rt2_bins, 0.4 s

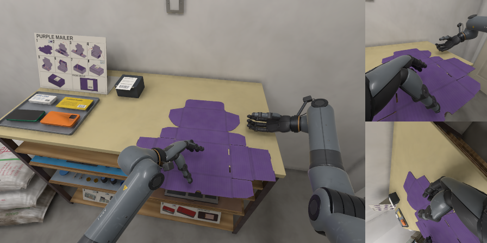R 708 -189 940, 4 99 11, 48 8 -87, 36, tips 17 21 124, 26 73 125, 6 73 124, -15 73 121. L 471 26 911, 1 -63 -77, -98 15 -13, 96, tips 17 13 122, 29 -106 123, 6 -107 125, -18 -107 121. Base. Camera 131 13 1445, 70 11 -70, 15 -99 0

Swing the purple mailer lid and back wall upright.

0 128 128 128 128 128 128 160 128 128 128 128 128 128 128 128 128 128 128 128 127 126 112 128 126 127 0 128 128 128 128 128 128 128 128 128 128 128 128 128 128 128
